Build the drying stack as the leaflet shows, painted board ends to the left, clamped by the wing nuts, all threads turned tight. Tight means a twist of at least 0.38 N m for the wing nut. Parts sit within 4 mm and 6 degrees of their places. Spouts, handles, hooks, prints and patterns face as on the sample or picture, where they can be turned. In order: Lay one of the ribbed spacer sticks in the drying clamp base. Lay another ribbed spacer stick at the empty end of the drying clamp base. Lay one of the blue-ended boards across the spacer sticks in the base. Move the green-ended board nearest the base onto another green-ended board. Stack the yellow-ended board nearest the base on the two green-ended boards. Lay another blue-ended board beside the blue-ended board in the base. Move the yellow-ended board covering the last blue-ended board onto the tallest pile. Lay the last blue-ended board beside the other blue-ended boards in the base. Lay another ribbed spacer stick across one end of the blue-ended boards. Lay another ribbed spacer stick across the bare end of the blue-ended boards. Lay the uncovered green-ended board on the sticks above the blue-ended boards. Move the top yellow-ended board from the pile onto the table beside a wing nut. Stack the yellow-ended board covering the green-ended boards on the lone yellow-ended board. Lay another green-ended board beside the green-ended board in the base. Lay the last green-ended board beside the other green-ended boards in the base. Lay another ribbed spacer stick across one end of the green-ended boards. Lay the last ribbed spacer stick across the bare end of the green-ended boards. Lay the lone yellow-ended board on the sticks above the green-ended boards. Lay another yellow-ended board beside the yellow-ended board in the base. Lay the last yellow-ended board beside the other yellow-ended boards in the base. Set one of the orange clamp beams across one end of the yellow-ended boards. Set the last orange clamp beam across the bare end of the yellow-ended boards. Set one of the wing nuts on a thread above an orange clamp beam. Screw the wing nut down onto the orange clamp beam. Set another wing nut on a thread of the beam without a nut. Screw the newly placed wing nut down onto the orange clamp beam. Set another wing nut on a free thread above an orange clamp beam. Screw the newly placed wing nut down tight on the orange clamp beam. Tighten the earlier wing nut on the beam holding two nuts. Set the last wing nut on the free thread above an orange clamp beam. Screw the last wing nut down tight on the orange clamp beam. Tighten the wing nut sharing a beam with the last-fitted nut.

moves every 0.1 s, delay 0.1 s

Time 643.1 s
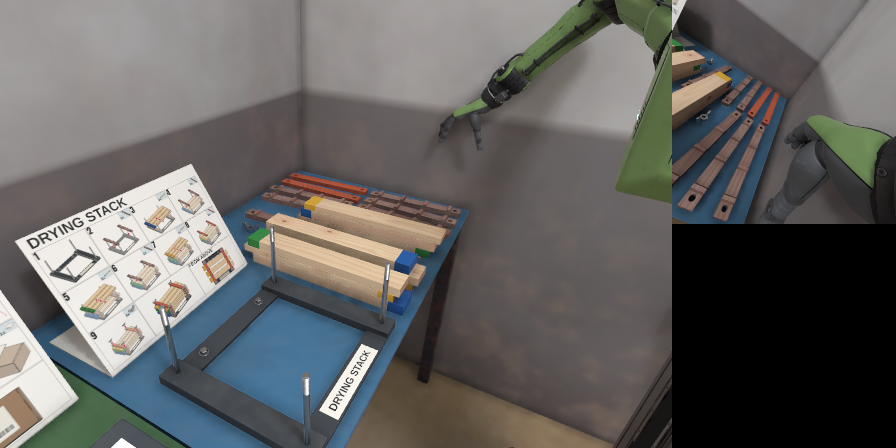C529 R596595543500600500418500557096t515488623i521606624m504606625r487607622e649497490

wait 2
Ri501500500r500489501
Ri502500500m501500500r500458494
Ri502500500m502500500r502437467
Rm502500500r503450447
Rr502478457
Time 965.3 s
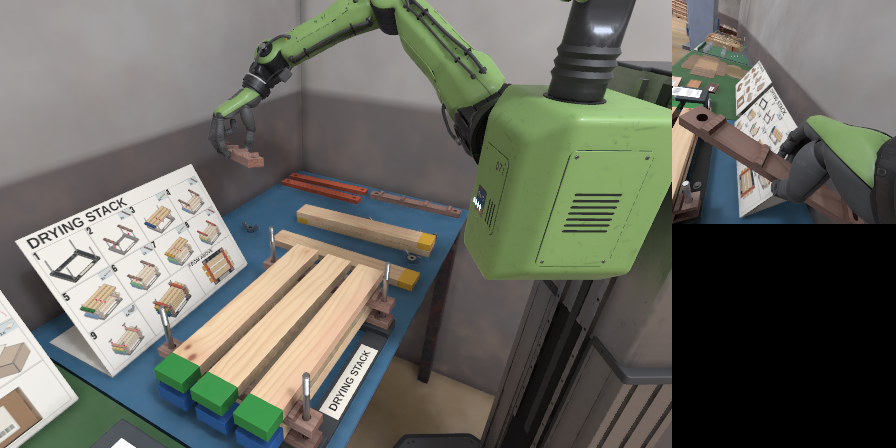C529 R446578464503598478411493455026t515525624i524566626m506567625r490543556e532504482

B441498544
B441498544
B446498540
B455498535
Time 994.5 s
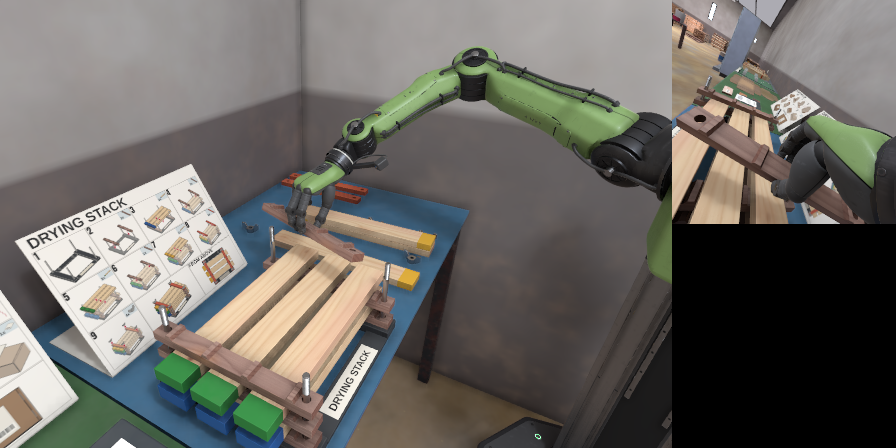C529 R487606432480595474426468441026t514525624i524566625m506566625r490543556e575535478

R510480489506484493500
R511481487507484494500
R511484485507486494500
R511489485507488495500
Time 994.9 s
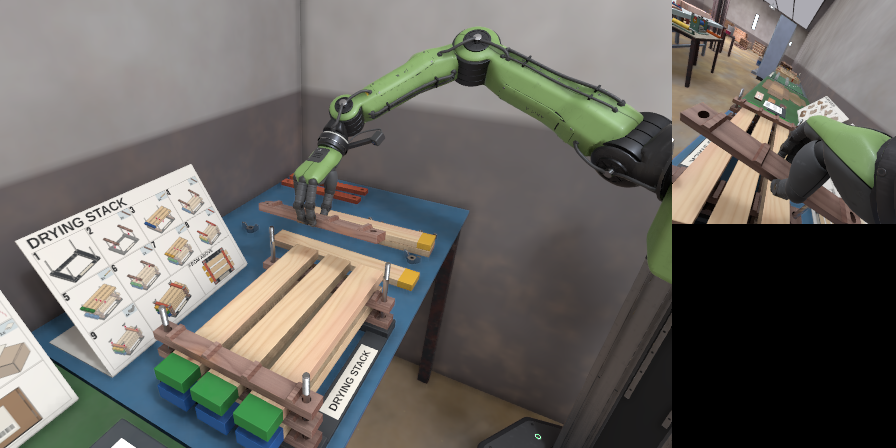C529 R493597427497598481442483420026t516526624i523566625m507567626r490543556e571525470

R508498488507491497500
R506507491505494499500
R504514494503498500500
R503516497502500500500
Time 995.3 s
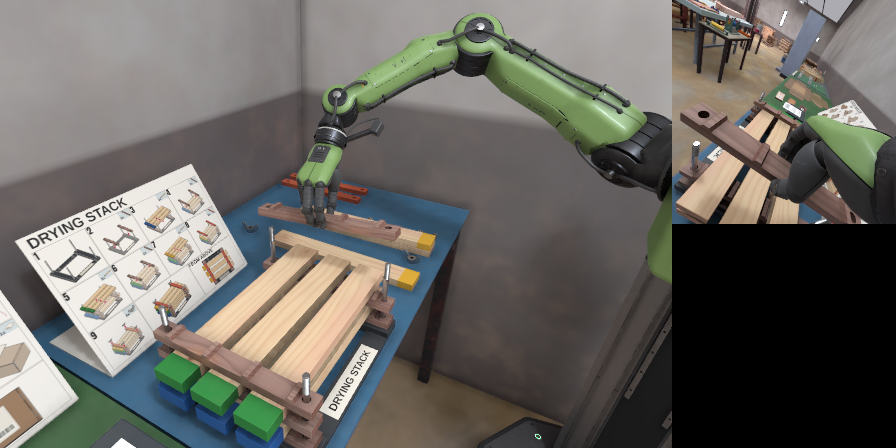C529 R496596422505599490453494412026t516526624i523566626m507567626r490543556e567520462

R502510499501500500500t502521494i498486496
R501503500
hold
hold
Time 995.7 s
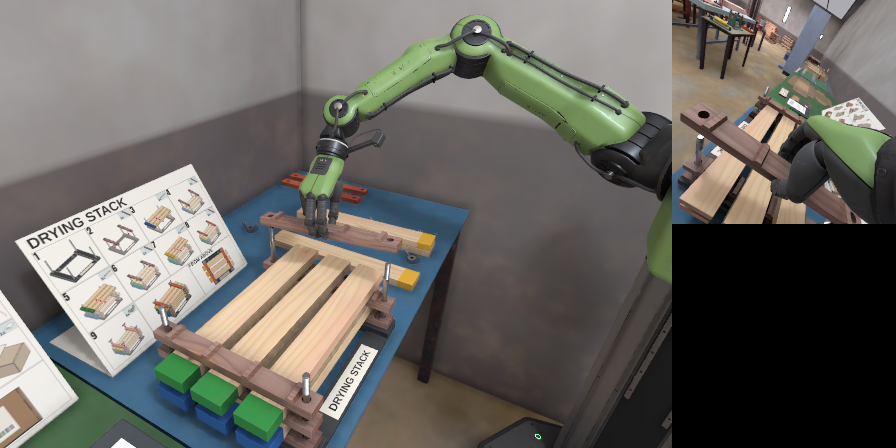C529 R497600421505600492454495412026t515525624i523566626m507567626r490543556e566521462

hold
hold
hold
R500499499
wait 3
R500497500
R500492500e500491500
R501486499e500485500
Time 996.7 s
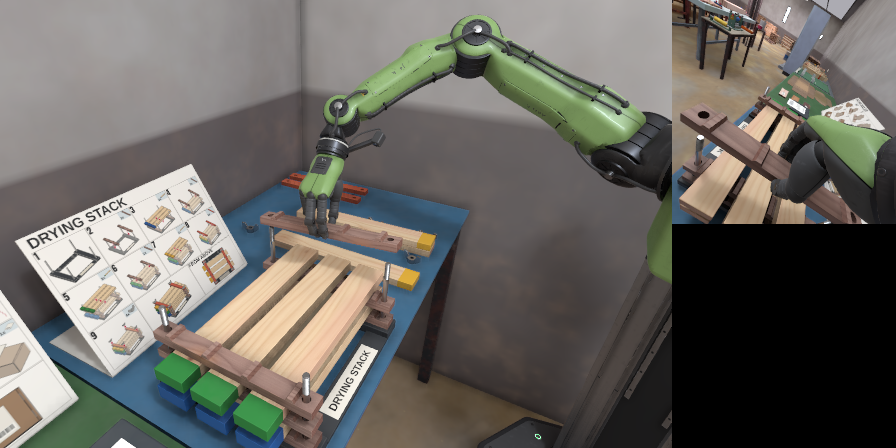C529 R497600421505600492454495412026t515525624i523566626m507567626r490543556e566521462

R501485499e500484500
R501491500t501521494i499487496m500491497e500491500
hold
hold
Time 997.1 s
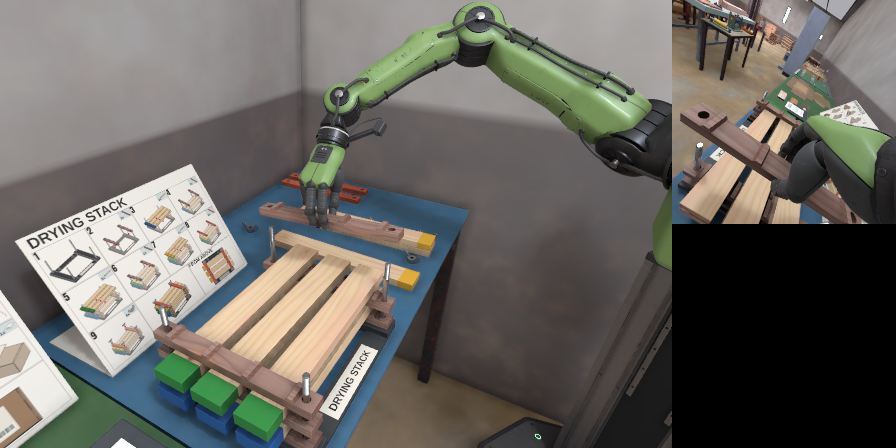C529 R497595421504600492454495412026t515525624i523566626m507567626r490543556e566516462

hold
hold
R500506499500500503500
R500513499501500506500
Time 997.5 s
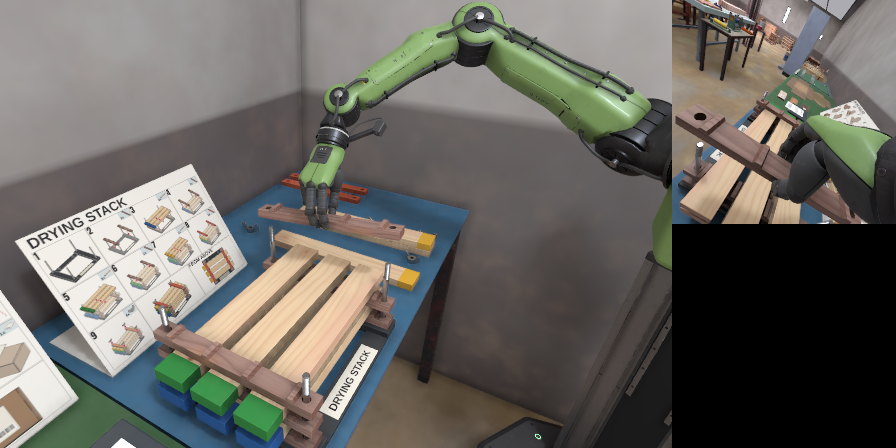C529 R497595421505600492454495412026t514525624i524566625m507567626r490543556e566516462

R500517500502500505500
R500517500503500504500
R501514499503500502500
R501509499503500501500
